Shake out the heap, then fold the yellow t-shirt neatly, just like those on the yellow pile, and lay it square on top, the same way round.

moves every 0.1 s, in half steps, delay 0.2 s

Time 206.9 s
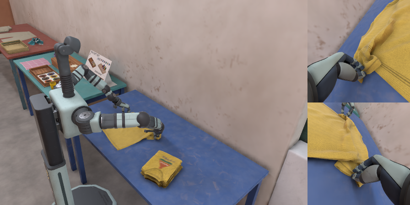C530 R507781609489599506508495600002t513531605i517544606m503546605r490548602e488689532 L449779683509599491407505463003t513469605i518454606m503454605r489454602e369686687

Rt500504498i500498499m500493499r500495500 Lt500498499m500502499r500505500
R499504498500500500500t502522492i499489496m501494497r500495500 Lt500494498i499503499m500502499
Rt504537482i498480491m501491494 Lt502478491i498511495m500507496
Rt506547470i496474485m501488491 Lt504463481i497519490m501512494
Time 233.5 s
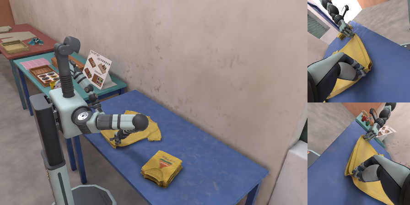C530 R442774581487599500462495592000t511537604i518540605m504544605r490538602e486680513 L404773639496599488426505567000t513469605i518458605m504458605r489462602e346676687

R496516496 L494518496
R499510498 L496510497
L499504498
hold
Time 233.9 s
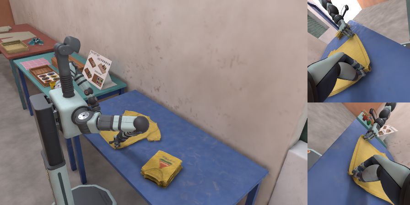C530 R441779580487599500462495592000t511537604i518540605m504544605r490538602e487685514 L403778638496599488426505567000t513469605i518458605m504458605r489462602e349680688

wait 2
R499500498t507534478i497480489m500489494r499501500 L497500499t506462476i496523486m500510494r500498501
R500500496t504517491i499494496m499498497r499508501 Lt502478489i499507496m500500498r500492501
R502502495t502494499i500511501m499509499r499514501 L496500502t500501498i499492500m499489500r499487501
R502502495t502485501i501515501m499512500r500515500 L496500504t499510500i499487500m499487501r500487500
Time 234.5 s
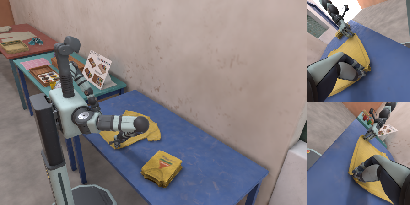C530 R441779580487599500462495592000t511537604i518540605m504544605r490538602e487685514 L403779638496599488426505567000t513469605i518458605m504458605r489461602e349680688

R502502495t503482502i499516500m500511501 L496500504t500513501i499486500m499487501r501492499
R502500495t501488501m500506501r501506499 L495502503t500510501m499494501r501493499
R503500492t500496500i499503499m500501500 L495502503t500503500i500497500
R503502492r500502500 L495500503m500501500
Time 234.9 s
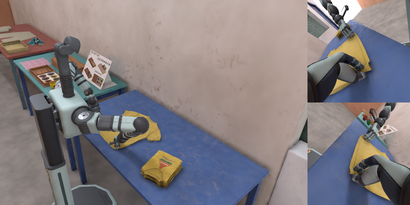C530 R442779579487599500462495592017t513525604i518554606m503556605r489554602e487685513 L402779639496599488426505567017t513475604i518446606m504445605r489448602e348680688

Rt500501500i500499500m500499500 L496500502
R500500496 L496500502i500501500
L498500501
hold
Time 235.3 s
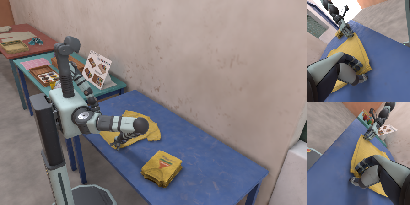C530 R442780578487599500462495592023t513521604i517557605m503557605r489557602e487685512 L401779640496599488426505567023t513478604i518443606m503443606r490443602e347680688

hold
R500494500t500503500i500498500m500497500r500497500 L499494498t500499500i500501500m500501500r500501500
R500486500i500499500m500499500r500495500 L497486499m500502500
R497474499t501516495i500492498m500495498 L498474501m500501500
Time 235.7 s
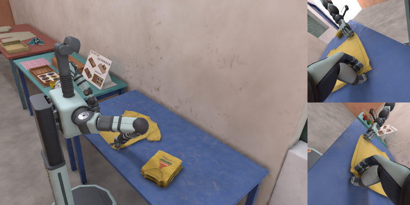C530 R442780578487599500462495592022t513522604i517557605m503557605r489557602e487685511 L401779640496599488426505567022t513478604i518443606m503443605r490443602e347680688

R496464497t500501500i500499500m500499500r500499500 L498462501
R497460499500498500500t500504499i500499500m500498500r500499500 L498460505e467484492
R495462503500496500500t501512496i500494498m500496499r500498500 L501462511500498500500e469486491
R485464519499494498500t500496501i500502501m500501500r500501500 L511466526500494500500
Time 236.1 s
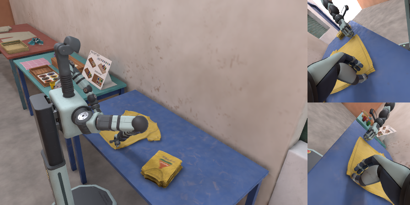C530 R442774578487599500462495592011t513530603i517553604m503553605r489553602e486682510 L401773641496599488426505567020t513477604i518444605m503445605r490444602e344677687

R474468533497492499500i500502502m500502501 L521470541500490500500
R461472551497490499500t499489503 L531474556500490500500
R451476563497490499500 L540476565500490500500
R445480573496490497500 L548480572500490500500
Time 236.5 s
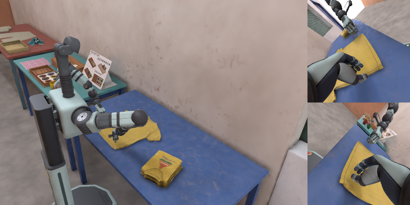C530 R439766583488599498457496590013t513528604i517554606m503553605r489553602e486675515 L404766647497599487422506563020t513477604i518444605m503444605r490444602e338674685

R439484575497490499500i500500499e485486617 L553484574502490499500
R440488573497490499500e478494607 L554488571502490499500
R445492568497490499500 L556492566500490500500
R449496564499492498500 L556496557500490500500
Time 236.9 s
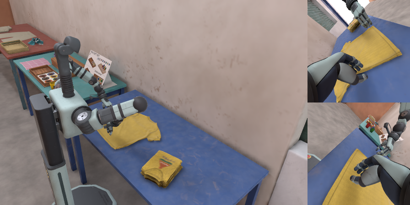C530 R427763599489599495450499587016t513525604i517553605m503554605r489554602e484670539 L415763664498599487418505557020t513477604i518444605m503444605r490444602e343671685

R452502560499494498500 L555500551502488499500
R453506557499496498500 L555506546502488499500
R452508556499496498500 L555510546500488500500
R455512557499496498500 L555512546500488500500
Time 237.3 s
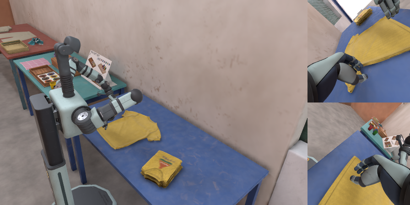C530 R416763613491599492445502584016t513525604i517554605m503554605r489554602e477669559 L427762677498599487414505550020t513477604i518444605m503444605r490444602e353671686

R456516556499496498500 L556516544502488499500
R458518550499496498500 L551518539502488499500
R462518544 L546518533500488500500
R471516535500498500500 L538516526502490499500
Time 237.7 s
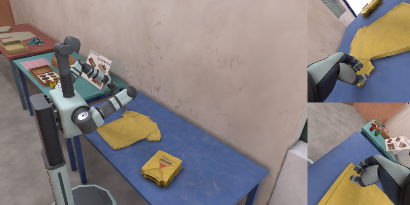C530 R406766626492599490443504582016t513525604i517554605m503554605r489554602e468672574 L440766687499599487410505542020t513477604i518444605m503444605r490444602e365675686

R478512527499498498500e478526527 L531512518502494499500
R484510517e485520519 L522508512502496499500
R489506510500498500500 L512504505
L505500502
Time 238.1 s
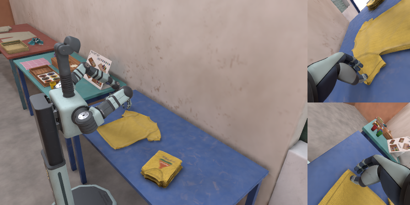C530 R400769634493599489441505581016t513525604i517554605m503554605r489554602e461676582 L448769693500599487407505537020t513477604i518444605m503444605r490444602e373680686

hold
hold
L498498496
hold
hold
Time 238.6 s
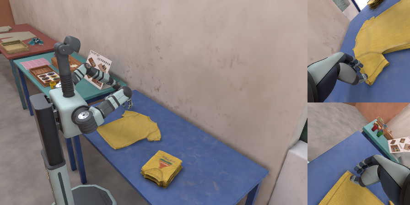C530 R400770635493599489441505580016t513525604i517554605m503554605r489554602e460678584 L449770694500599487407505536020t513477604i518444605m503444605r490444602e375682686

hold
L498498496
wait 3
R499504498 L498502496
R499512498 L498510496
R500522500501500502500 L497520499
R503530501503500501500 L497528499
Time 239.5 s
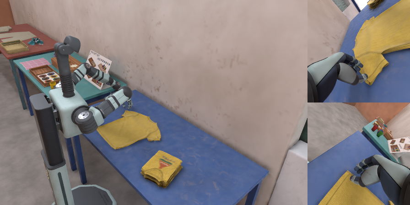C530 R400770635493599489441505580016t513525604i517554605m503554605r489554602e460678584 L448770694500599487407505536020t513477604i518444605m503444605r490444602e374682686

R503534501503500501500 L496534497
R503532501 L496532497
R503526501 L498522496
R500516500 L498512496
